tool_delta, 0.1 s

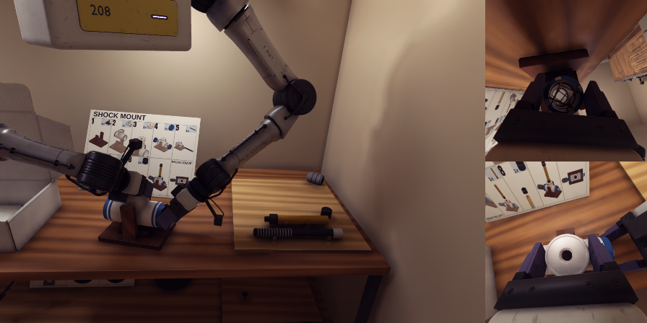R -273 391 689, 12 64 76, 99 0 -16, 70. L -178 469 669, -68 72 -16, -15 -34 -93, 66. Base. Camera 539, 2 39 92, 100 -6 0

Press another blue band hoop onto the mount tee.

R499508500499501498490 L491500508500500500490 B500500500
